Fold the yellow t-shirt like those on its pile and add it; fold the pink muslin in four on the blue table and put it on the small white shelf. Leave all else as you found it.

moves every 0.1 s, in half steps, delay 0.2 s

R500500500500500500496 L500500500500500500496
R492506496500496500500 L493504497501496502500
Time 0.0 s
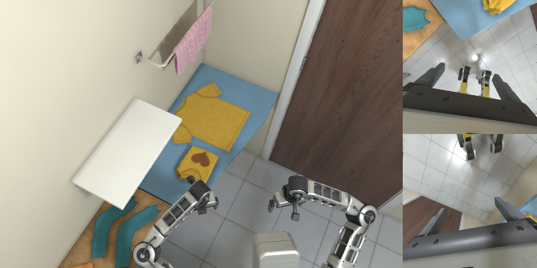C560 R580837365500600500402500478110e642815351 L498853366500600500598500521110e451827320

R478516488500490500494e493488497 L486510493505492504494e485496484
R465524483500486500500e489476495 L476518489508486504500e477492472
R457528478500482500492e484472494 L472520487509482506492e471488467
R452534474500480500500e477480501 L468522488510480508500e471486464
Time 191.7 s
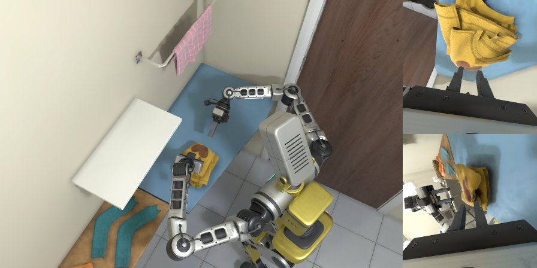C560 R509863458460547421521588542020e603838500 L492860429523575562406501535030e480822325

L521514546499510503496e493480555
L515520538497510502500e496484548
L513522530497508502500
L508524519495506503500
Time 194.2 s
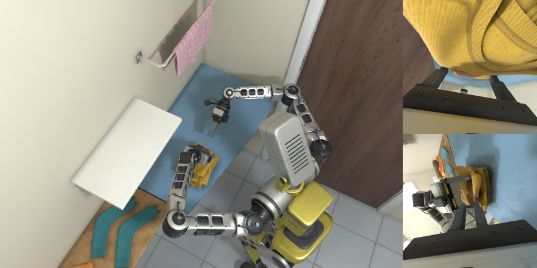C560 R509863458460547421521588542020e603838500 L502874445531576557412500548094e476820344

R507494493514502493500 L499478498503500498500
R507494493518502491500 L498476497505500497490
R506494491519502490500 L495476496505498497489
R508496490521502489507 L491474494508498497482
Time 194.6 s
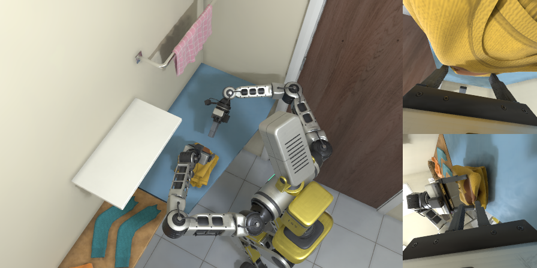C560 R510862457462553425524585548025e603833500 L502872445531575558412500548094e476820343

R508496490524502489500 L485474491508498497500
R507498488525502486504 L479476490507496496486
R505500485525502486500 L473480491507496496500
R505502485526502485500 L472488494507496496481
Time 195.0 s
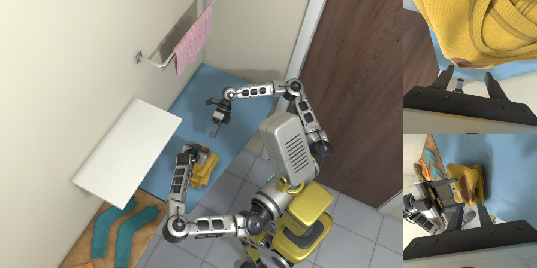C560 R511861455465567435532574560032e602824498 L500866444532572562412499547071e476821338

R505504485527500487500 L473496499507494496500
R505506485527500487500 L472500501506492498485
R503510483526500485500 L474502505504494499500
R501510480525500486500 L474504505503494498489
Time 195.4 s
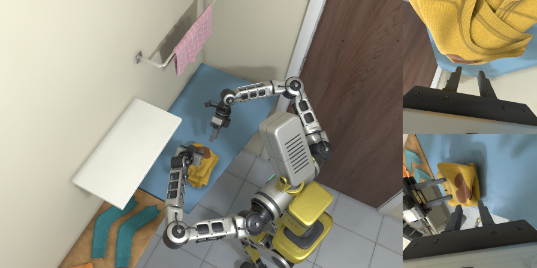C560 R512861452472582449539558572036e599815493 L494864442532568566410500544038e476824334

R498512479523500487500 L477504505503494498500
R498512479521500489504 L482504505504496499500e500500500
R500512481519500490500 L489504505
R499512484518500491500
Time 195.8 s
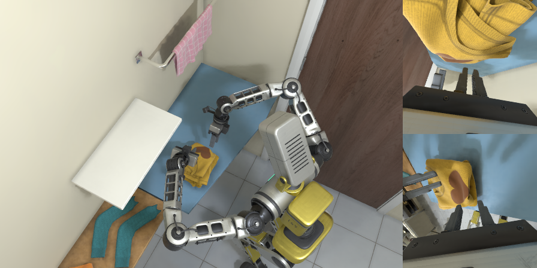C560 R513864448481592466544539581036e593808486 L489864443530565570408500539012e476826333

R497512485516500492500
R497510488514500493500
R499506491
R501502497
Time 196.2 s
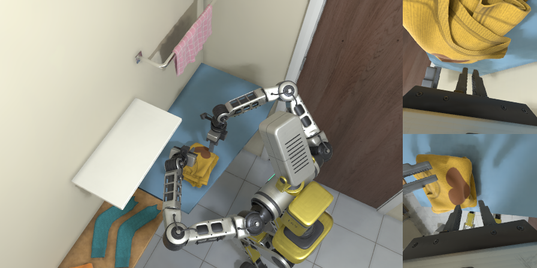C560 R512866445488597478546525585040e587804479 L487865444529564571408500539012e476825333

hold
hold
R501512494503500498500 L502512503494500502500
R504524492507500496500 L503526505491500504500
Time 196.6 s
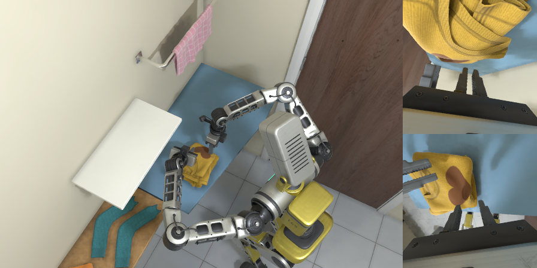C560 R512867444490598482547521586040e585803477 L487865444529564571408500539012e476825333

R504530492 L503532505492500503500
R506528494 L501530502
R503526498 L500524500
R501520502 L500520500
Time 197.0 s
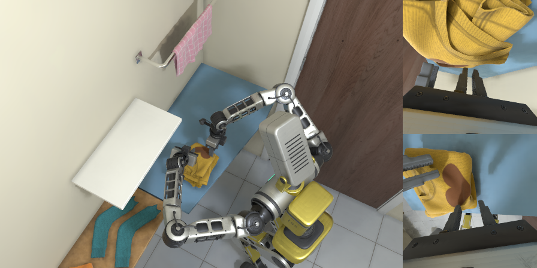C560 R513871442491598485547517587040e584803476 L488869445528568568408500539012e476825336

R500516500 L500514500
R500512500500500500494 L500510500
R497508495
R495504492498500501492
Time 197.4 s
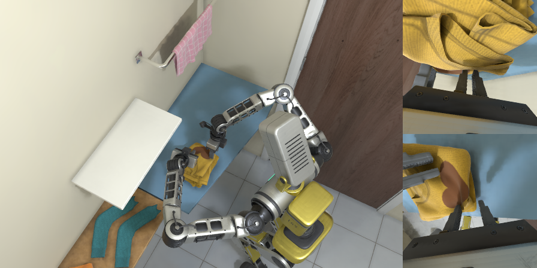C560 R513876442491598485547518587040e583805477 L488873445528568567408500539012e475826336

R496502491
R497500492498500501493
R496500491498500501500e498496494
R496502493497500499490e497498495
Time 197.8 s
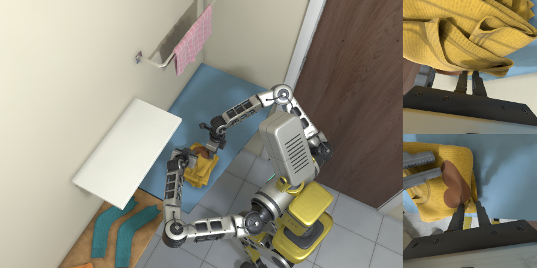C560 R513877441491598484547518586027e582805477 L488874445528568567408500539012e475826336

R497502495497500499490
R497502495498500501497 L500502500
R497502495497500502500
hold
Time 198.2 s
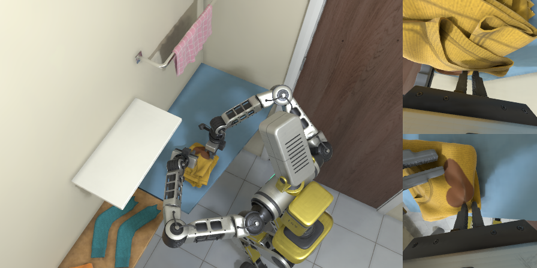C560 R512877439491598482547520586011e582805476 L488874445528568568408500539012e475826336

R500502500498500501500
R500502500498500501500
hold
hold
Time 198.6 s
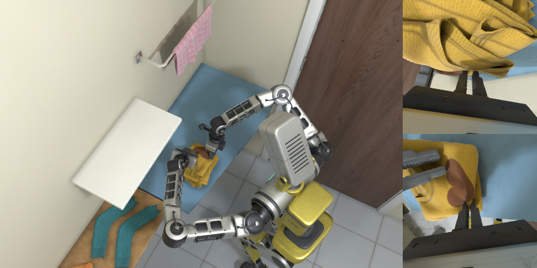C560 R512877439490598481547522586007e582805476 L488874445528568568408500539012e475826336

hold
R500494500493500504500
R503488501487500509500
R507486500481500510500
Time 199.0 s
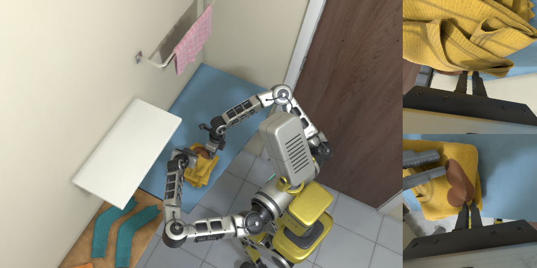C560 R512877439489597480546523586007e582805477 L488874445528568568408500539012e475826336

R508486497474500512500
R511490498473500513495
R513494498472500516500
R515498497472500516500
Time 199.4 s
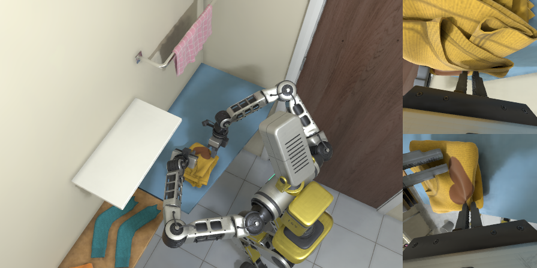C560 R513874439481592465544540580006e588808483 L488874445528568568408500539012e475826336

R515500497472500516500
R515500497471500514500
R513502498473500513500
R511504498477500513500
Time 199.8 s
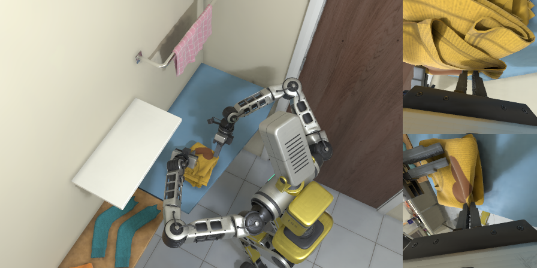C560 R516873438471580448538560570004e597816493 L488874445528568568408500539012e475826336

R507504500481500510500
R504502499487500506500
hold
hold
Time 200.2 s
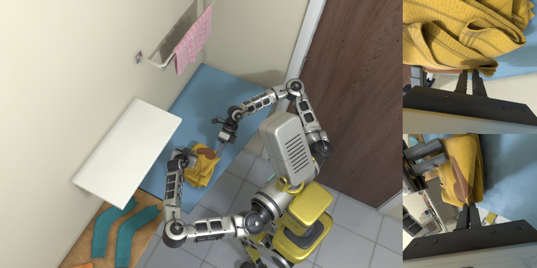C560 R518874438464568436533573559004e604826498 L488874445528568568408500539012e475826336

hold
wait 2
R497496502495498503500 L497500502
R492494505492498505500 L493500504
R488496508489500505500 L492500505
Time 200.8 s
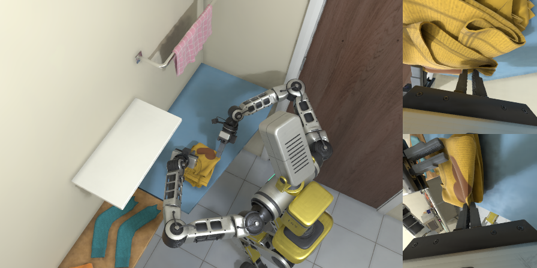C560 R518874438464567435532574559004e605827499 L488874445528568568408500539012e475826336

R489500505487500506500 L491500504
R489502505487500509500 L492500503
R492504505485502510500 L495500503
R495504503484502508500
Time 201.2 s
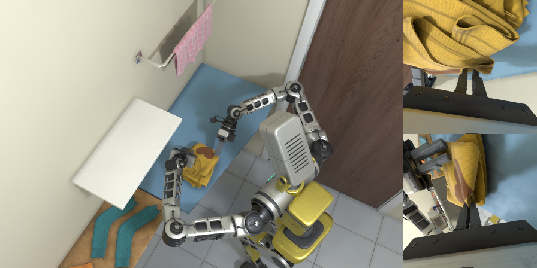C560 R516873439462560429528580553004e605832500 L486874446528568568408500539012e475827337

R500506500487500506515
R499502498493500504506
R499496496498500501504 L500500500
R499494496 L499496498
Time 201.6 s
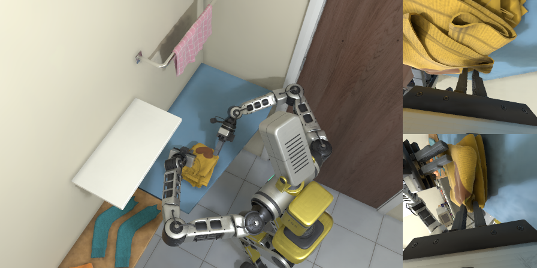C560 R515874440459551424525586545016e607839501 L486874446528568568408500539012e475827338

R498494497 L499490498
R498494497 L498480497
L498474494500500500504
R503496505 L498470489502502499500
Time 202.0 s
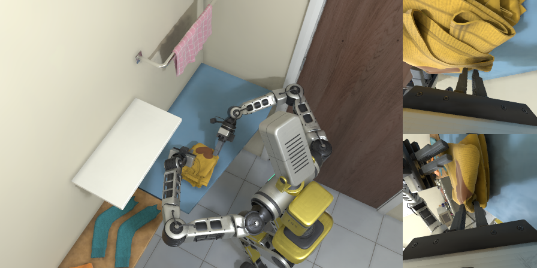C560 R515873439459550424524586544020e606839501 L486873446528568567408500539012e475827337

R507496514 L500468488503504498514
R511494521 L501468483504506499500
R513492523 L505472475504508499515
R511490528 L506478470503510498500
